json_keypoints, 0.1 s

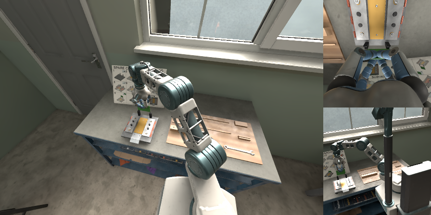R 518 430 142, 0 0 -100, 71 70 0, 4, tips 0 -11 157, 12 0 156, 0 12 157, -13 0 156. Base. Camera 17 182 728, 65 16 -74, 24 -97 0
{"arm": {"points": [517.4, 429.8, 262.2, 509.2, 421.4, 142.2, 526.2, 438.1, 142.2], "thumb": [0.0, -11.0, 156.6], "index": [11.6, 0.0, 156.4], "middle": [0.0, 11.9, 156.6], "ring": [-12.6, 0.0, 156.1]}, "base": [0.0, 0.0, 0.000]}

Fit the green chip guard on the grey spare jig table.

{"arm": {"points": [513.8, 429.5, 258.9, 508.2, 421.8, 138.9, 522.7, 435.5, 139.0], "thumb": [0.0, -0.1, 150.6], "index": [-4.1, 0.0, 146.6], "middle": [0.0, -4.6, 146.7], "ring": [2.9, 0.0, 147.2]}}
